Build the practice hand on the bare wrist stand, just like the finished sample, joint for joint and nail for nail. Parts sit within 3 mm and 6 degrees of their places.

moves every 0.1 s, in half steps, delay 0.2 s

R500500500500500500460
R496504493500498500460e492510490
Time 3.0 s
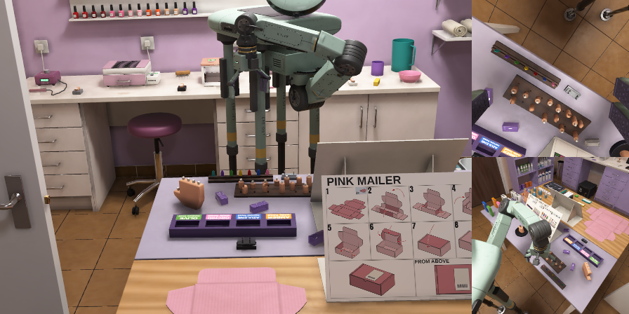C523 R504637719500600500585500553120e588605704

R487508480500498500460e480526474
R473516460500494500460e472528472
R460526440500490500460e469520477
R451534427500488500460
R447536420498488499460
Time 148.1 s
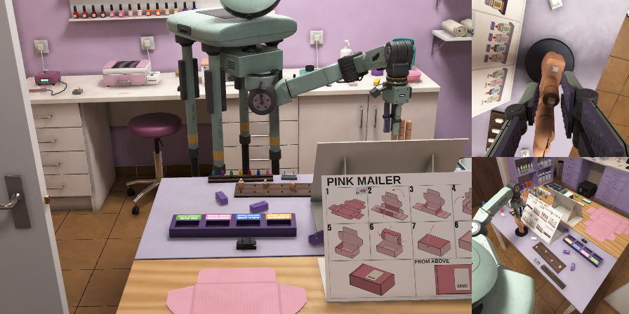C523 R619656672500600500477500597027e601624755

hold
R500484500
R498470501
R494464500
R487468501500498500500
R470488504500490500500
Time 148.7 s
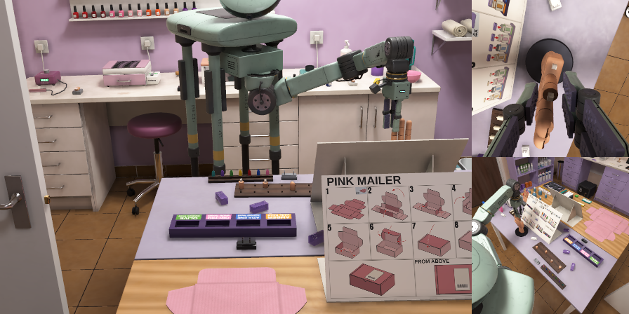C523 R618652672500600500477500597027e600622755

R448514507500482500500
R431536511500474500500
R416550513500468500500
R410556513500466500500
R408558513499466502500
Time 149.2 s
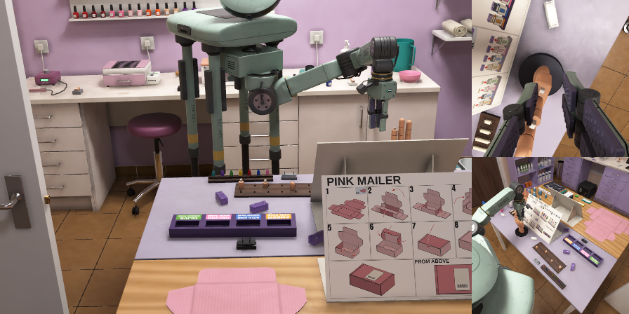C523 R605654674500600500462500592027e600621758

R410558513501466502500
R410560513501464502500
R412560512499464502500
R412562514499464502500
R418564514499466502500
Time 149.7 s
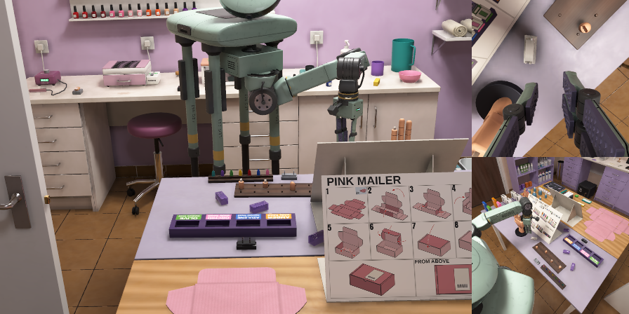C523 R581670677501600500434500575027e601623764

R427564510499470502500e509530482
R449556505499478502500e511540480
R470544503499488502500e507528487
R485532502
R498518501
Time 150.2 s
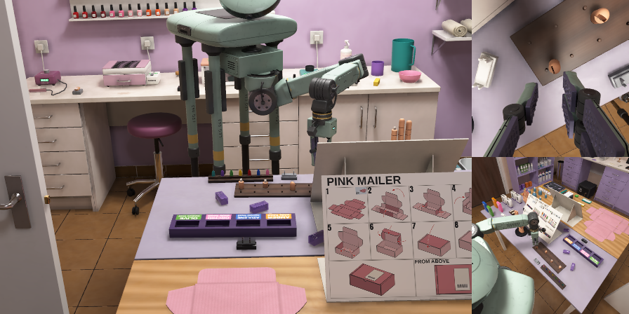C523 R562686680500600500416500555027e602627761

R500510500
hold
hold
hold
R502510499
R502522499
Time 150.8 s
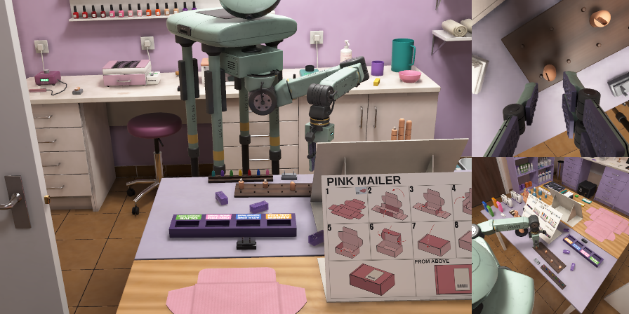C523 R561690680500600500416500554027e603630760

R502532501
R500534500
R500534500
R500532500
R500524500
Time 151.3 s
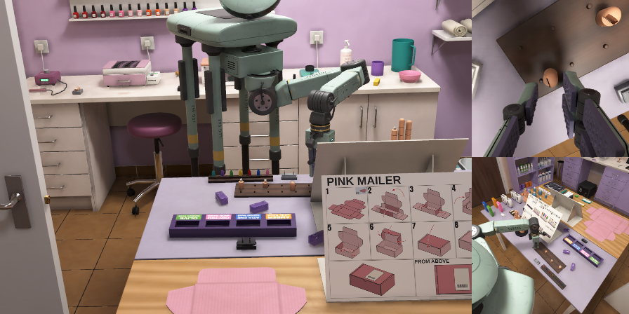C523 R561696680500600500416500554027e604632760

R500514500
R500506500
hold
hold
R500500500500500500473
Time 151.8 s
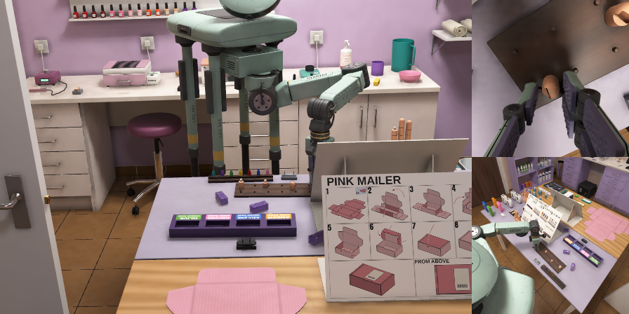C523 R561702680500600500416500554027e605635759

hold
hold
hold
hold
hold
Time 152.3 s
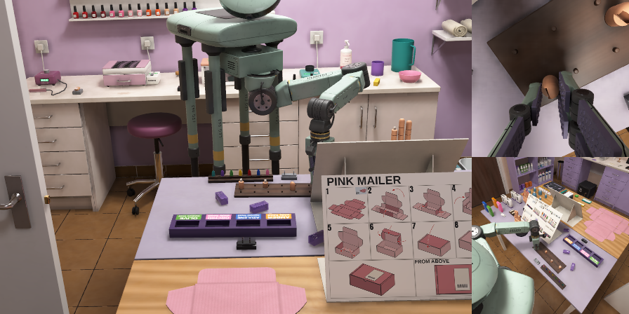C523 R561702680500600500416500554017e605635759

hold
hold
hold
hold
R500486500
R502470501500498500500
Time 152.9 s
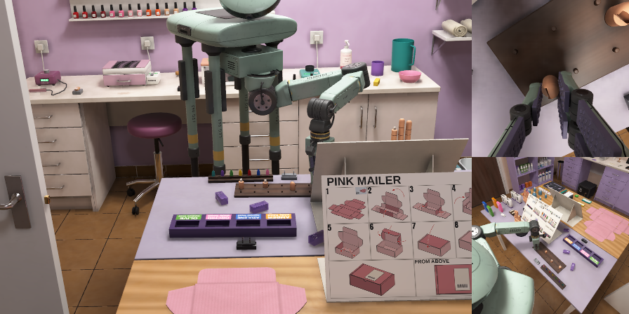C523 R561702680500600500416500554017e605635759

R508454500500488500500
R517448498500478500500
R524446496500468500500
R528448497500464500500
R530448496500464500500
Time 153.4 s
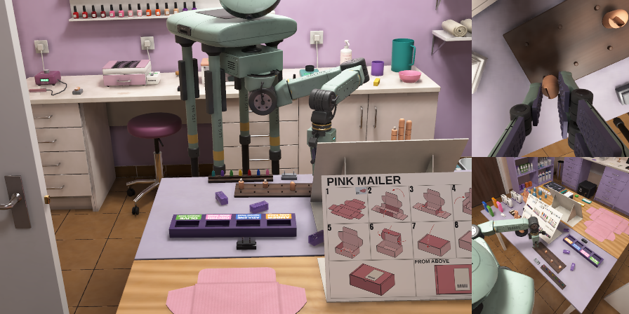C523 R563694680500600500413500549017e603630761

R532448496500464500500
R532450496500462500500e494480509
R532452496500464500500e502504501
R535452495500464500500e500500500
R536456495502464499500e494484500
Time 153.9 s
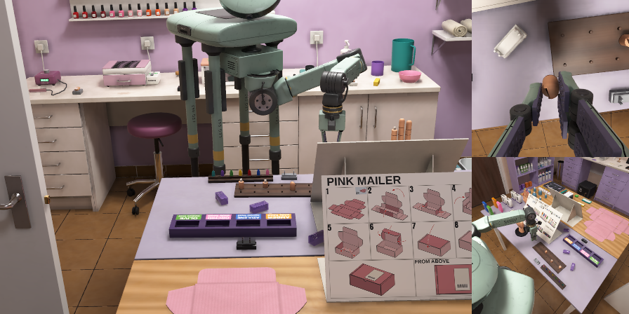C523 R571679679500600500401500514017e601623765

R540456496502462499500
R541456494500462500500
R541460494498464499500
R543460495501464498500
R545462495500464500500
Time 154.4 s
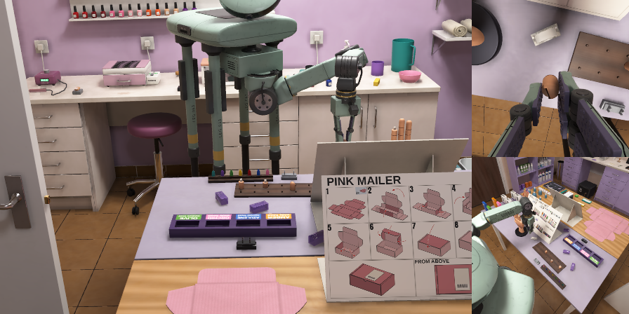C523 R582666678499600500402500478016e600619765

R545462493500464500500
R545462493501464498500e499500487
R545460493501464498500e502506484
R545464493500464500500
R545464495500464500500
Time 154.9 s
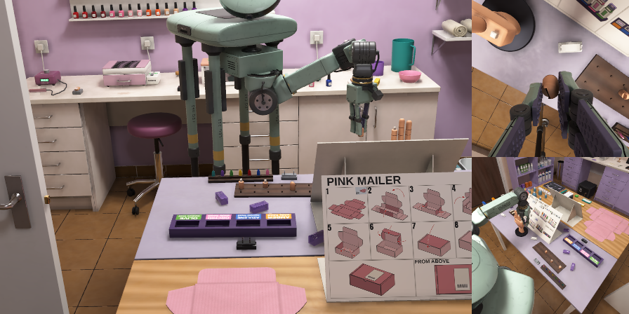C523 R594655676500600500416500447016e598615764

R545462495501464498500
R545460493501464498500
R545462493499464498500
R545464495499464498500
R545464495501464498500
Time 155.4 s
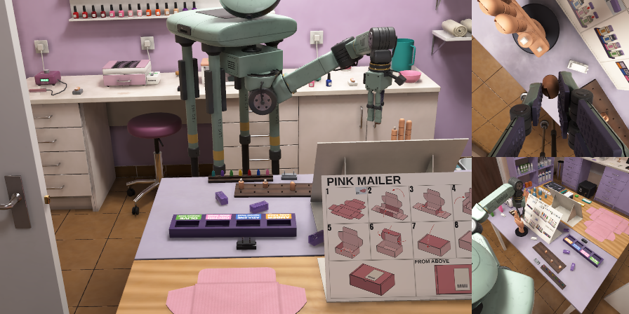C523 R607644674499600500439500421017e595611759

R541468494500468500500
R530488496500480500500
R517506498
R509514498
R502514499
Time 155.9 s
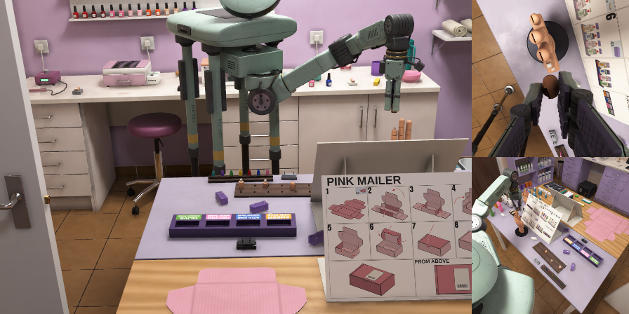C523 R618636673499600500465500406017e592608753

R500510500
hold
hold
R500500500
hold
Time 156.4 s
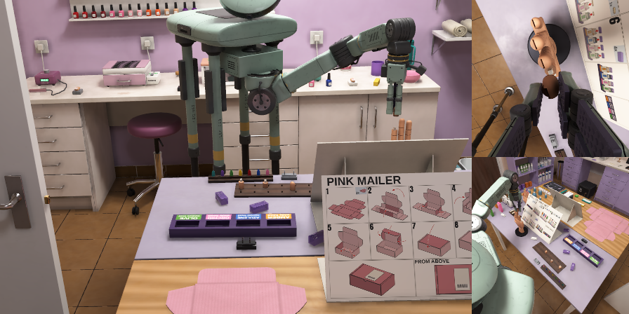C523 R619639673500600500465500406016e593609753

hold
R500510500
R500518500
R500524500500498500500
R498526501
R499524502
R502522501
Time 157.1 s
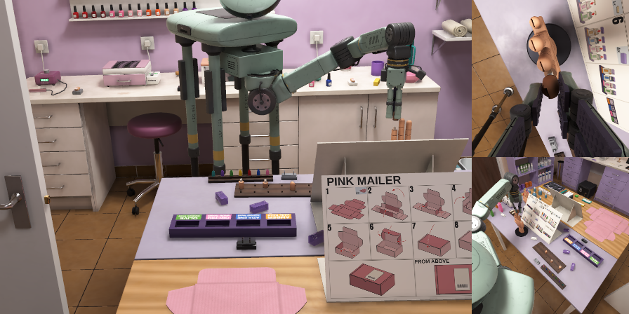C523 R619643673500600500465500406017e594611755

R500518500
R500514500
R500512500
R500512500
R500510500
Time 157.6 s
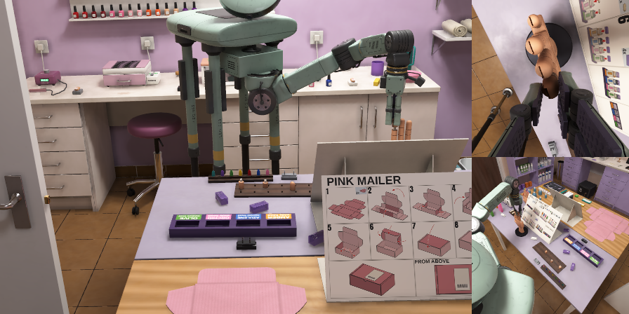C523 R619648673500600500466500406016e596613756

R500508500
R500508500
hold
R500502500
hold
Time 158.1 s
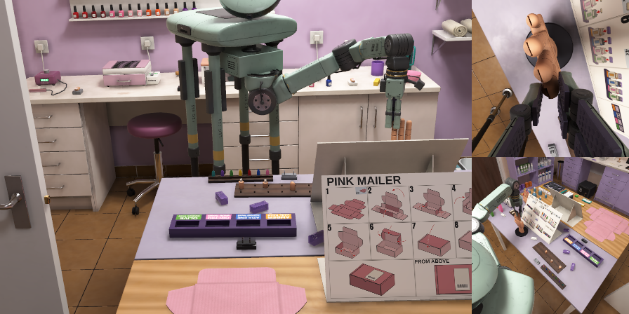C523 R619651673500600500465500406016e596614757

hold
R500500500500500500510
hold
hold
hold
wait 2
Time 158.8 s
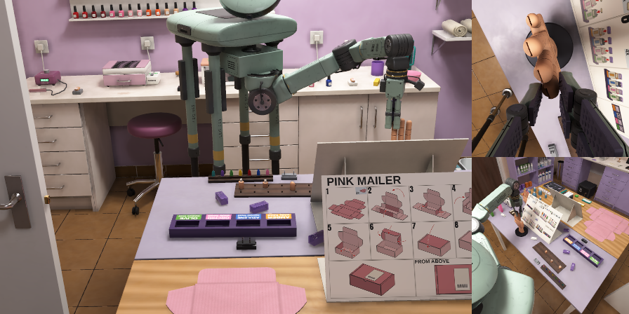C523 R619651673500600500465500406026e596614757

hold
hold
hold
R500486500
R500472500
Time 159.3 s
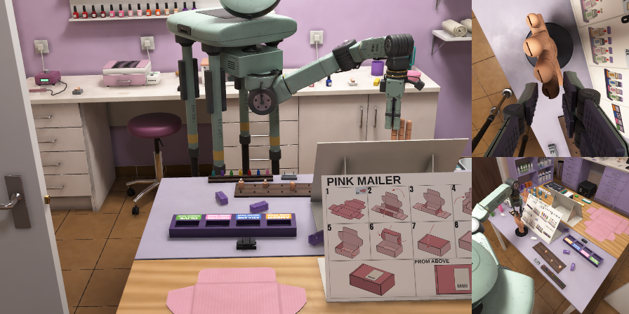C523 R619651673500600500465500406027e596614757

R490466499500502500500
R477470500
R452490502500506500500
R429508502500510500500
R413520502500512500500e509512519
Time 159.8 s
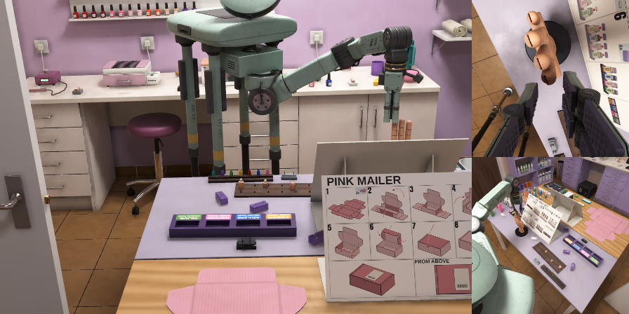C523 R616645673500600500465500406027e595611756

R402526503500512500500e515526512
R398530504500514500500e511520507
R398528504502514501500
R396528504501514502500
R396530504499514502500
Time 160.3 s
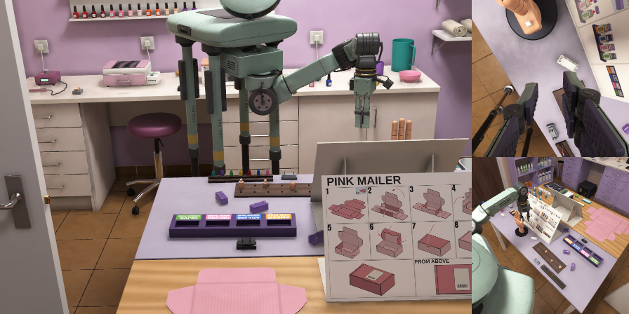C523 R593650674501600500454500411027e596613761

R396532504499514502500e508518479
R396530504501514502500e512532464
R396530502501514502500e504522460
R396530502499514502500e494506459
R396528504499514502500
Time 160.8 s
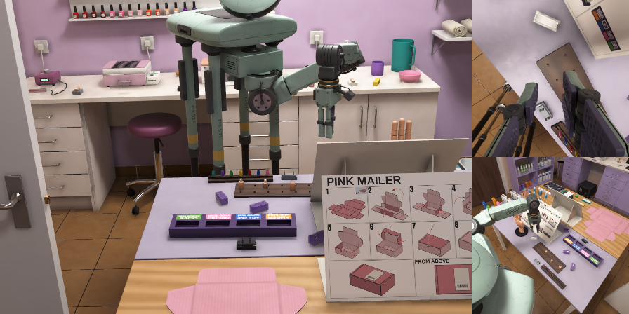C523 R564658675501600500443500418027e597616756

R396528504499514502500e492514444
R398530502499514502500e492528430
R398530502501514502500e483518429
R398532504502514501500e472502433
R402534503500514500500e468504432
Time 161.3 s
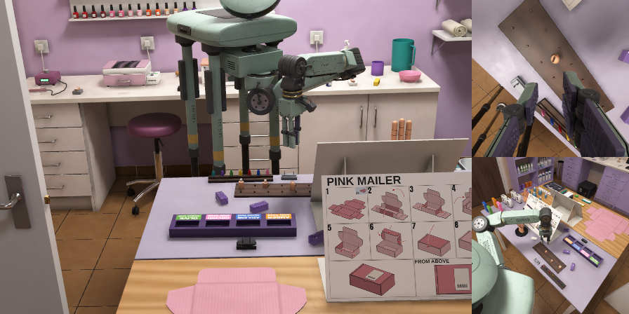C523 R536666676501600500433500426027e595619742

R404540504499514502500e471532420
R406546502499514502500e468536419
R413554502499514502500e461524430
R425556501499512502500e463518443
R450552503499508502500
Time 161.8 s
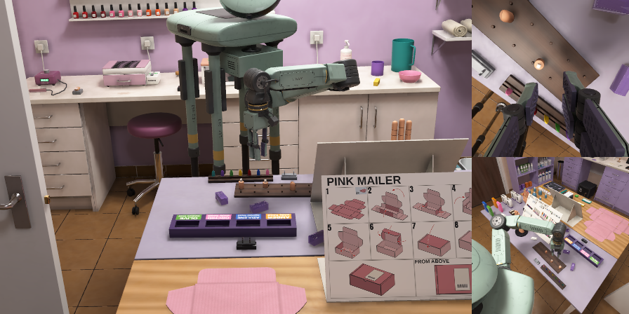C523 R511675677501600500424501435027e586624721

R473544501
R490530499
R498518499
R500508500
hold
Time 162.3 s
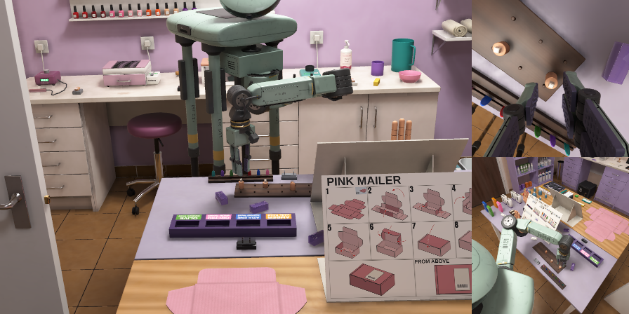C523 R496689677500600500419500441027e580628711

hold
R500510500500508500500
R500520500500516500500
R498528499500514500500
R498532499
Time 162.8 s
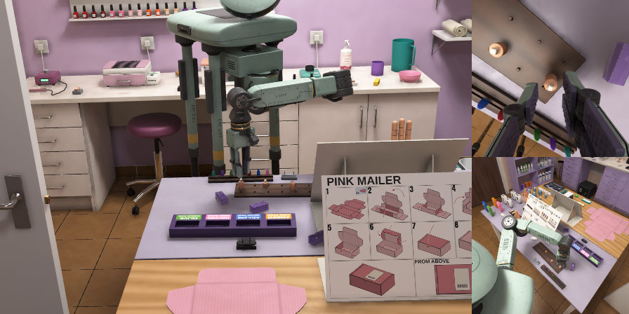C523 R496691677500600500418500443027e580629711

R500532500500502500500
R500526500
R500518500
R500512500
R500506500
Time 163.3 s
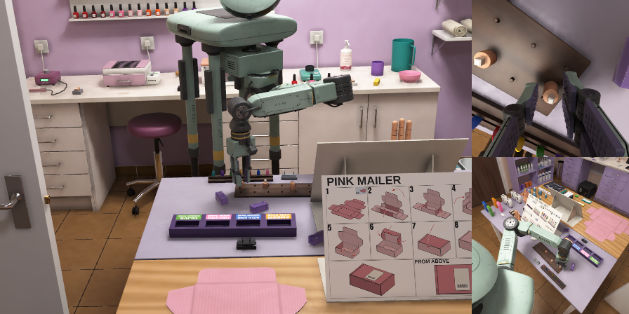C523 R496698677500600500415500448027e580633709

R500502500
hold
hold
R500500500500500500473
hold
hold
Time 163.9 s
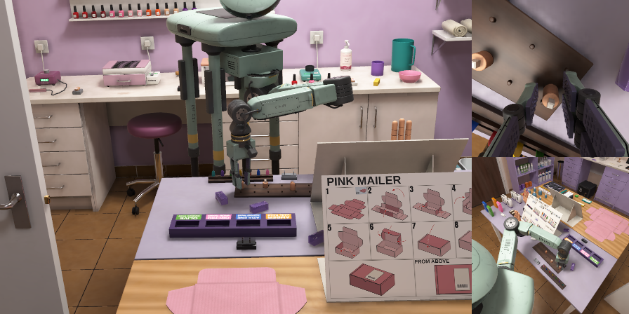C523 R496701677500600500415500448027e580633709

hold
hold
hold
hold
hold
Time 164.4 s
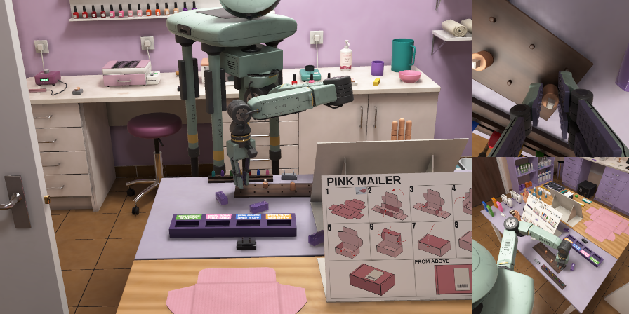C523 R496701677500600500414500448017e580633709

hold
hold
R500486500
R502468501500502500500
R515446500500512500500
R527430499500522500500e516486525
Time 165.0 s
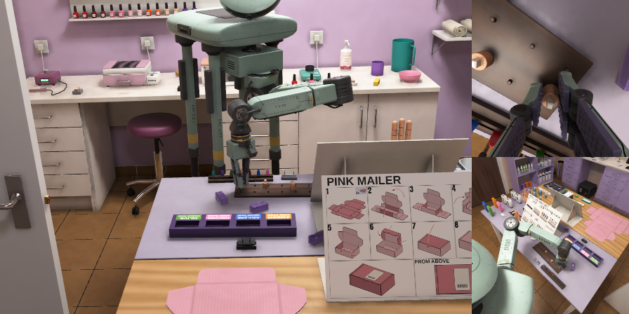C523 R496700677500600500414500448016e580633709

R540422498500530500500
R548424498501534498500
R557424496501538498500
R563432496502538499500
R571444496502536499500
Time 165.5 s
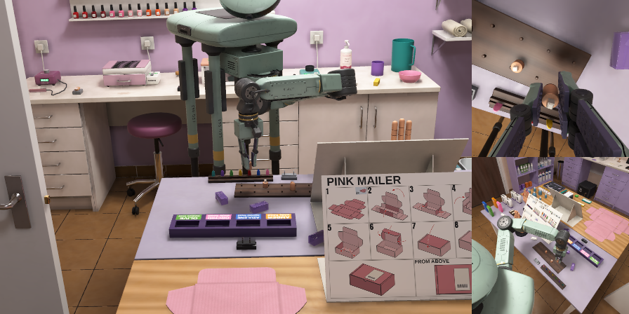C523 R504681677500600499405500468016e585629717

R580456496500536500500e531490556
R588466496500536500500e532492560
R590472497501536498500e528492559
R590478495501536498500e524492558
R590480497501536498500e519486561
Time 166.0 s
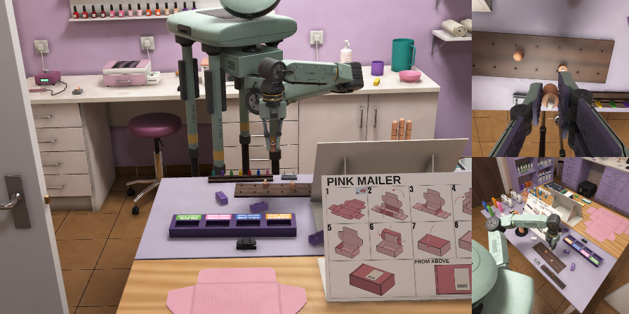C523 R525666676500600500400500503016e593627730

R592480495500538500500e516488558
R594478496500538500500e514498547
R592480495501538498500e511490546
R590480497501536498500e507492537
R592478497501538498500e505490536
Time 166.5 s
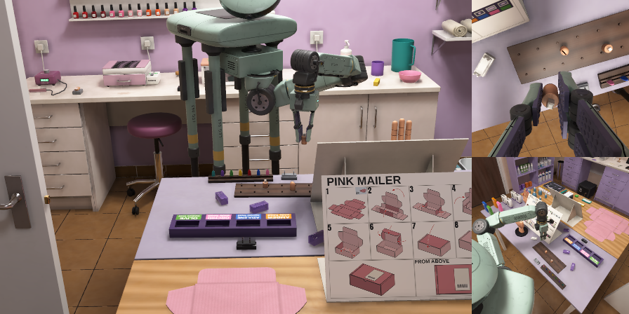C523 R547661675499600500406499534016e599626746

R592480495499536498500e502488532
R592480495499536498500e503496521
R590480495500538500500e499492518
R590480495500538500500e496482515
R592478497499536498500
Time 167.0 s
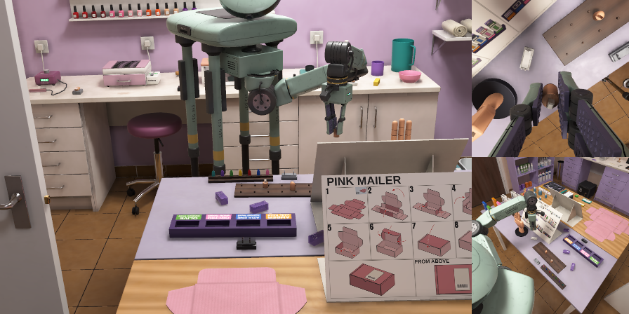C523 R575654674500600500426500567016e600624755

R592480497499536498500
R590482495501536498500
R584484495501534498500e492484492
R573488497501530498500e489478493
R550500497499520498500e495492495
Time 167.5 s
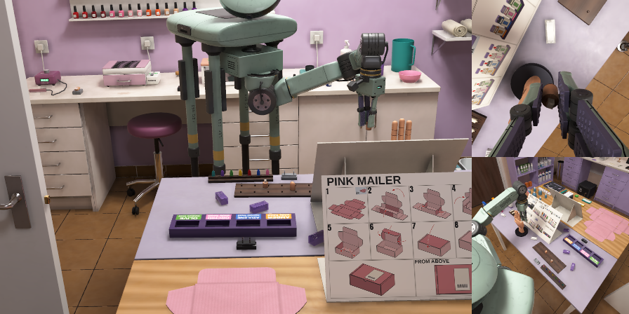C523 R601649673499600500453500588016e600623756

R528514495499510498500
R513520497
R502514499
R500510500
hold
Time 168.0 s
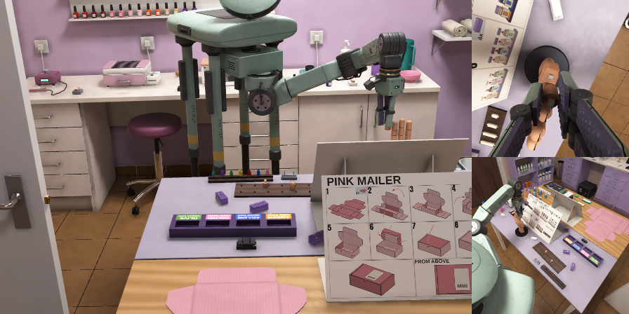C523 R613650672500600500468500595016e599621755

hold
hold
R498508499
R498518499
R499524502
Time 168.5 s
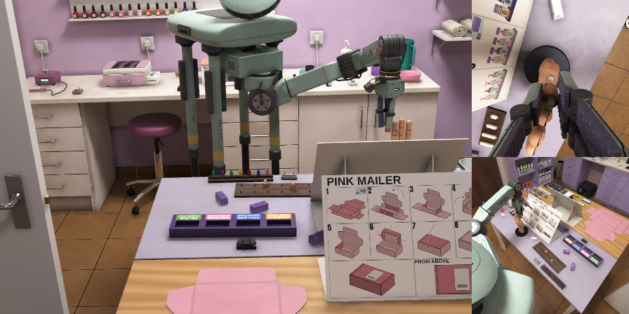C523 R613651672500600500467501595016e600622755

R499526502
R500526500
R500524500
R500518500
R500512500
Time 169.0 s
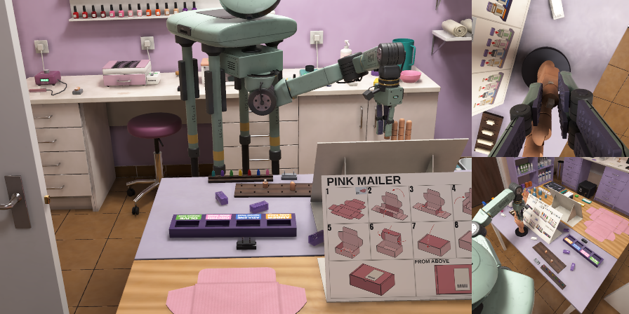C523 R613658672500600500467500595016e601625757

R500512500
R500512500
R500510500
R500510500
R500506500
